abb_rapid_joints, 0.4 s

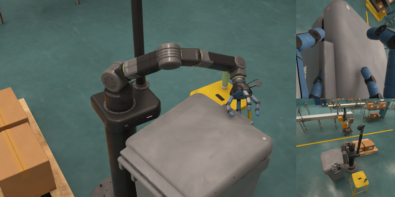R joints -30 52 48 83 81 -96 27, 496 401 949, 82 -39 -43, -39 -92 9, 97, tips 0 -57 147, 57 0 147, 0 57 147, -61 -1 146. Camera 1562 -626 2183, -70 36 -62, 48 88 -4
MoveAbsJ [-30.3,52.4,48.2,82.6,80.8,-96.0,27.0], vmax, fine, tool0;
g_MoveTo 97.4;
Set_thumb [0.0,-56.5,146.8];
Set_index [56.9,0.0,146.8];
Set_middle [0.0,56.9,146.8];
Set_ring [-60.7,-1.2,146.2];

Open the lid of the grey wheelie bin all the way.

MoveAbsJ [-17.0,38.7,59.5,83.2,92.2,-92.1,23.0], vmax, fine, tool0;
g_MoveTo 97.5;
Set_thumb [0.0,-56.7,147.2];
Set_index [57.3,0.0,146.8];
Set_middle [0.0,57.3,146.8];
Set_ring [-52.3,1.9,147.1];
